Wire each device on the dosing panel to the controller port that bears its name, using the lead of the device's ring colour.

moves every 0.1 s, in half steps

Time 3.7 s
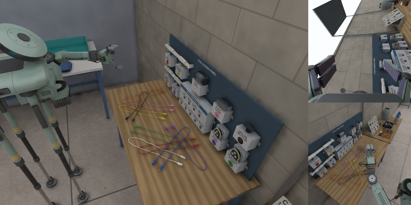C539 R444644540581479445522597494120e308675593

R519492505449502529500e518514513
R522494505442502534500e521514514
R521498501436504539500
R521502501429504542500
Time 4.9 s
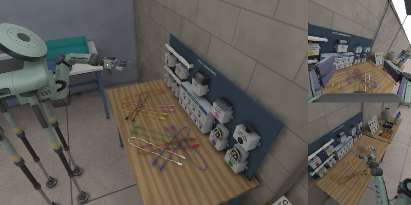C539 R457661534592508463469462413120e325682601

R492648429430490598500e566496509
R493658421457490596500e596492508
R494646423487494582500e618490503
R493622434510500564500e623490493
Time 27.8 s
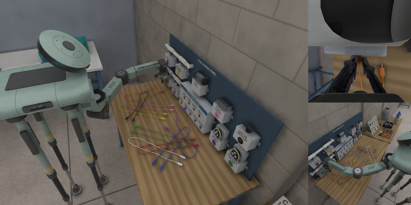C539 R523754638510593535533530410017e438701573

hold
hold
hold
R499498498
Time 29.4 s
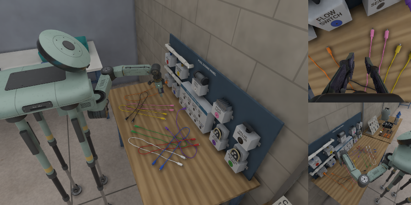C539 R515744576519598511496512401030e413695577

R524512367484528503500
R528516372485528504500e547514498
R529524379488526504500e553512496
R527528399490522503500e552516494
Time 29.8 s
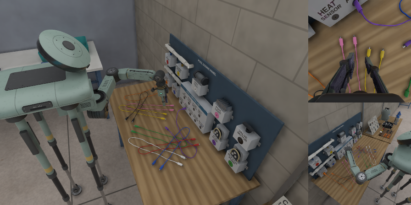C539 R520748551517598499478503403030e422698576

R519528434491514502500
R511526463
R503516487
hold
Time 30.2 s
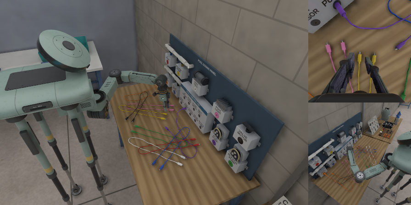C539 R522752544517599495473500404030e427701576

hold
hold
R489512506500504500500
R479526509500506500500
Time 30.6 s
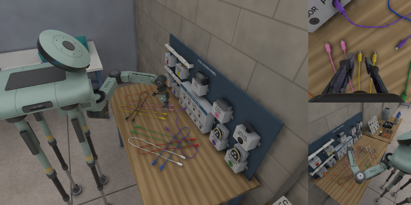C539 R521754544517599495472500404030e426702576

R478542508500508500500
R485550504500506500500
R493548503500504500500e491518502
R497538500
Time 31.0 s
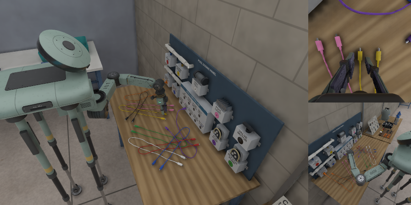C539 R518762545516598494468500405030e422707577

R500526500
R500516500500500500470
hold
hold
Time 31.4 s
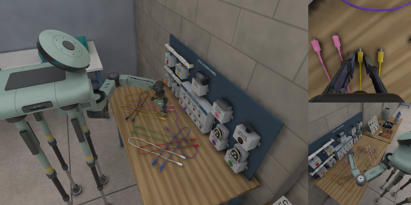C539 R518766546517598495468500405023e422709577

R499504498
hold
hold
hold
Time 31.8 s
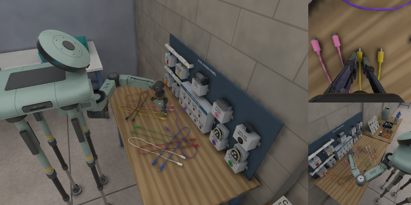C539 R518766545517598495468500405013e422709577

hold
hold
hold
R500496500
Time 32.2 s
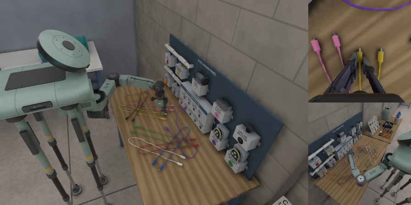C539 R518766545517598495468500405013e422709577

R504482502
R508460501
R501432492500496500500
R487414480500492500500e499452498
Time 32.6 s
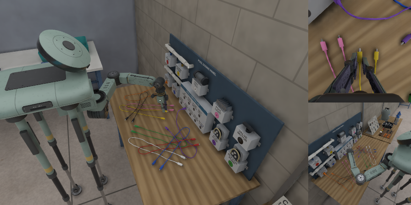C539 R518756544517598495470500405013e423705576

R456428458500486500500e473452501
R425452439500478500500
R410470429499474498500
R409480425499474498500e449480500
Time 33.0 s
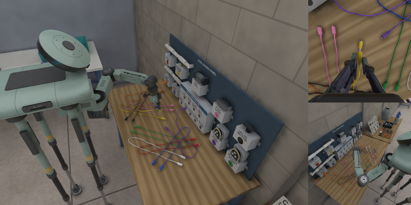C539 R503745532519598498485501401013e415698577

R417488416497474500500e469474497
R437496412498472501500
R503504431498470501500
R570510456497468500500
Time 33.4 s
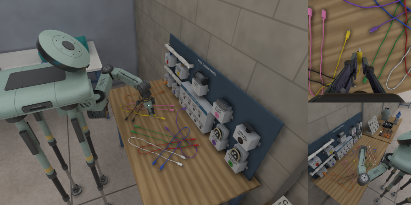C539 R497745516519598502506501400013e415692576

R612514487497470500500
R619514504500474497500e599494479
R622514517500478497500e591496476
R623514522502480496500e586500472
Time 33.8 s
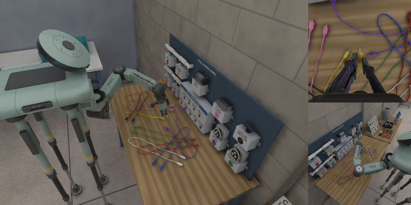C539 R518747517518598504522500402013e437690572

R623518525502480496500e581508470
R615520525502482496500e579516467
R605522526500488497500e567514469
R590524523500494497500
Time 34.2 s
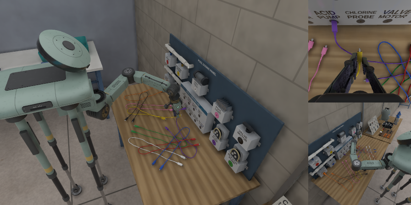C539 R542751522518598507534500406013e454692565

R562520517
R537516511
R518510506
hold
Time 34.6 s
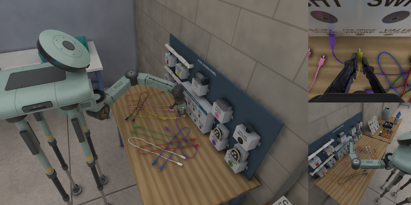C539 R551755524519598507535500406013e459695562

hold
hold
hold
R519498508
R537498514
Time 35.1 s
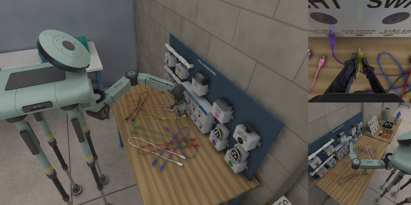C539 R552755525519598507534500406013e460695562

R537500514
R529500510
R521500506
R518500506e511494491
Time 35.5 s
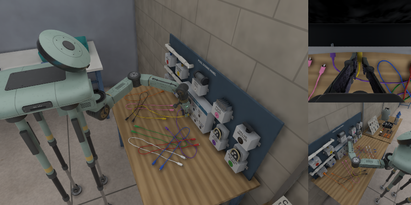C539 R559755527519598507534500406013e464697559

R515500506
R516498507
R519500508
R522500508
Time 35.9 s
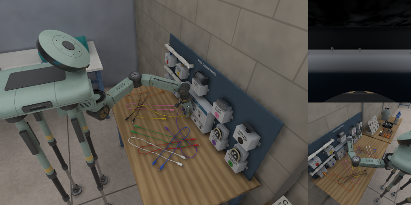C539 R561755528518598507534500406013e466696557

R518500506
hold
hold
hold
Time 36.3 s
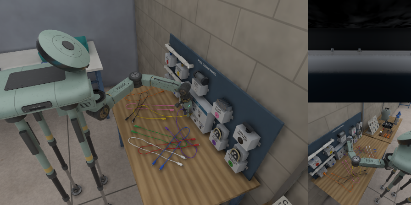C539 R562754528519598507535500406013e466696557

R505500503
R497500500
hold
R497500500
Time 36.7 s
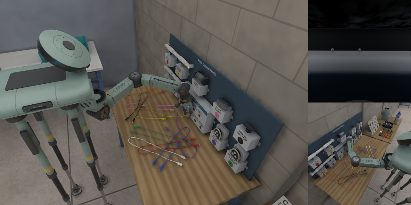C539 R562754528519598507534500406013e466696558

R497500500
hold
R497500500500498500517
hold
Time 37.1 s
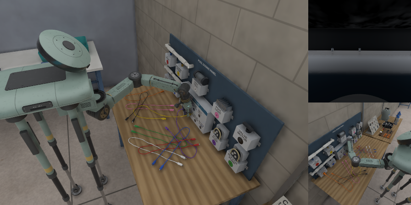C539 R561755528520598507535500406016e466696558

hold
hold
hold
hold
R497498500
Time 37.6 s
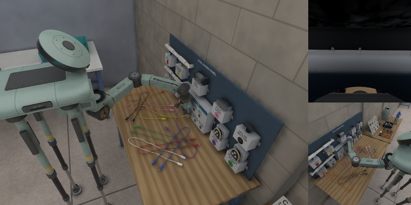C539 R561754528519598508535500406030e466696558

R486482496
R469464497500502500500
R438452512500510500500e448470531
R412454535500520503500e415472548
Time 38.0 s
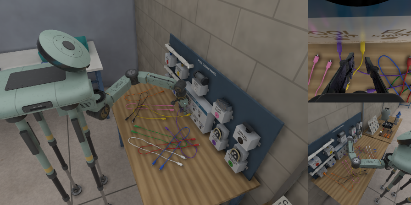C539 R552747529520598507531501405030e460693561

R413466570498528504500e403488552
R432486601498532504500e413510545
R457502622498534504500e428522535
R474514627498534504500e449524523
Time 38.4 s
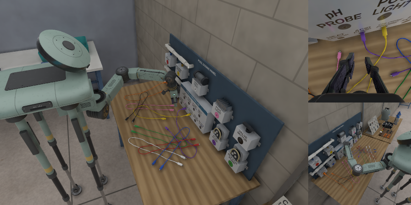C539 R539745550519598501508500400030e442693571

R490524616501530504500e476522512
R497532605503526503500e488526507
R503532567501518502500e500522503
R504528537
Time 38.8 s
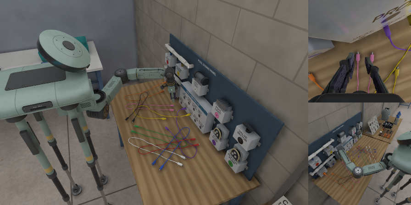C539 R539751569517599498492499400030e438698573

R504516512
hold
hold
hold
R487512500500502500500
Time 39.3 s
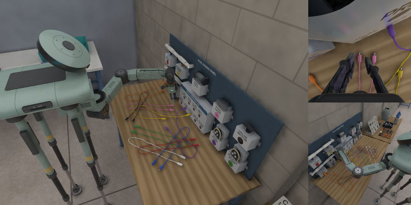C539 R539752570517599499492500400030e438699573

R476526502
R475540504500504500500
R481548502
R490548500e485520504
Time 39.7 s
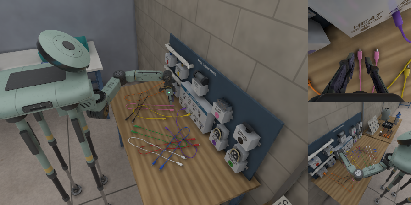C539 R534759570517599498489500401030e434704574

R497540500e497514503
R500528500
R500518500
hold
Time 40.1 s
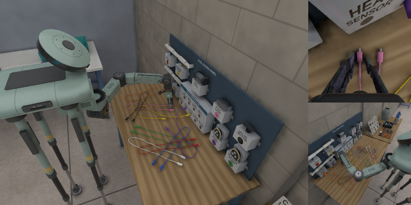C539 R534766570517599498490500401030e433706574

R500504500500500500470
hold
hold
hold
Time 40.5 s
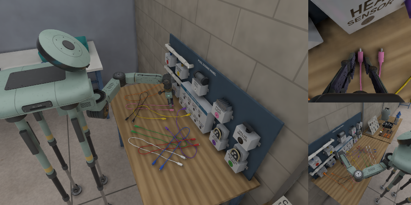C539 R534766571517599499490501401021e433706574

hold
hold
hold
hold
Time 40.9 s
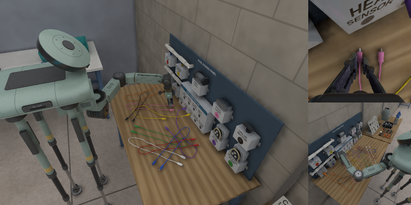C539 R534766571517599499490501401013e433706574

hold
R500500497
R499496498
R495482497
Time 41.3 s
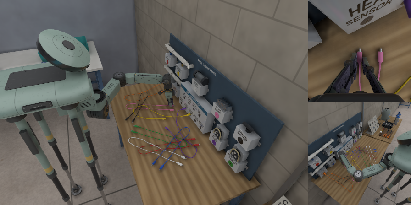C539 R534766570517599498489500401013e433706574

R491462495
R482434484500494500500e484464503
R478416469500484500500e478452502
R485412446499476498500e490446498
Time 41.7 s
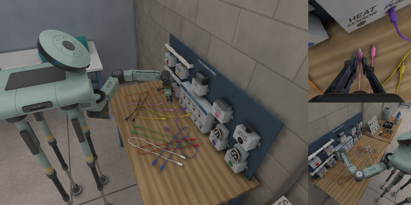C539 R531754567518598500495501400013e430700575

R497422426499470498500
R511438409499468498500
R519452400500470497500e542458482
R534462398500470497500e557458475
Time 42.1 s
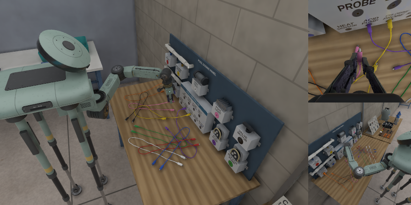C539 R532740549519598504517501401013e434690573

R546468404500470497500e572464468
R558478428499476498500e575478465
R565486453499484498500e572488465
R553496480499492498500e551498474
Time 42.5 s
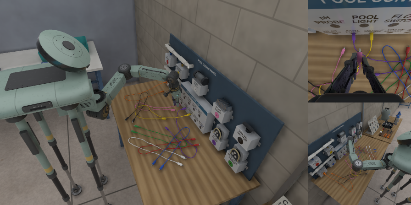C539 R543735533519598507533500406013e450685565

R534500498
R517502505
R505500503
hold
